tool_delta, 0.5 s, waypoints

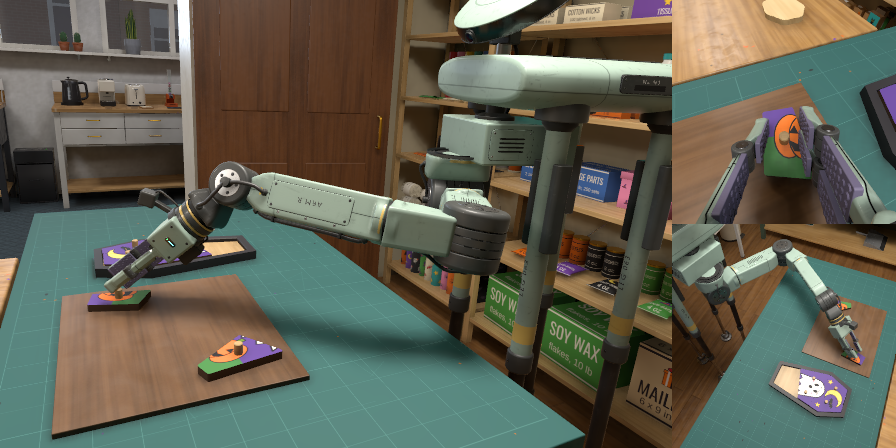R -334 336 766, -77 64 -4, -5 0 100, 31. Base. Camera 393, 1 29 96, 100 -5 0

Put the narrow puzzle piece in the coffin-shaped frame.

R495500504500500500469 B500500500
